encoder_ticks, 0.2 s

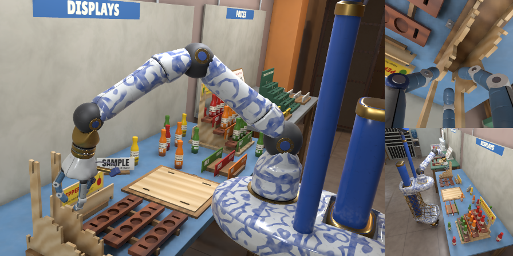R joints -22 48 34 82 -42 54 -21, 508 370 192, 21 0 -98, 0 100 0, 33, tips 0 -25 147, 21 12 146, -21 12 146. Torso joints 593. Base. Camera -145 1007 715, 42 -85 -32, -88 -47 9
1798,2589,2431,2985,1572,2659,1814,33,0,-25,147,21,12,146,-21,12,146,593,0,0,2048

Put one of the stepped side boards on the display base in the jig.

1797,2595,2428,2985,1568,2654,1816,34,0,-25,147,22,13,146,-21,12,146,593,0,0,2048
